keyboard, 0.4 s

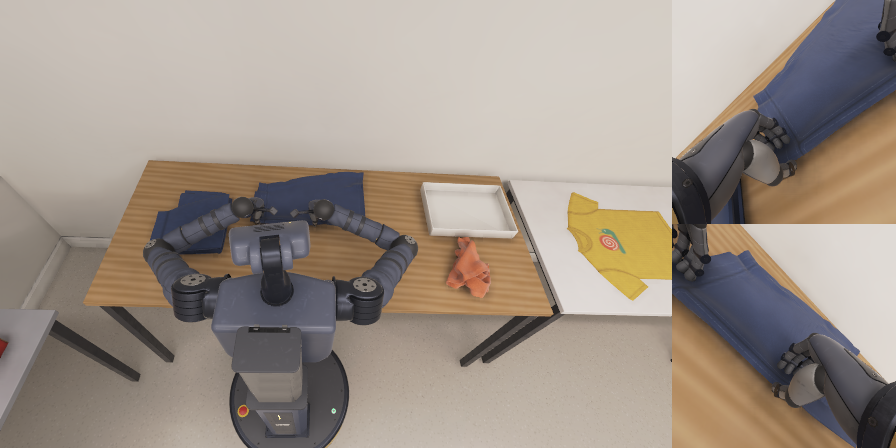R -14 1130 856, 0 100 0, -19 0 98, 22, tips 15 28 124, 21 65 125, 4 65 126, -12 66 121, -28 68 110. L -236 1131 857, 0 100 1, -7 1 -100, 28, tips 15 -26 124, 21 -68 125, 4 -68 125, -12 -69 122, -28 -70 109. Base. Camera 1152, 5 80 60, 100 -7 0

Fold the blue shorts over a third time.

L> x14 thumb 1 -11 -2 index 0 6 -1 middle 0 3 -2 ring 0 5 0 little 0 5 0
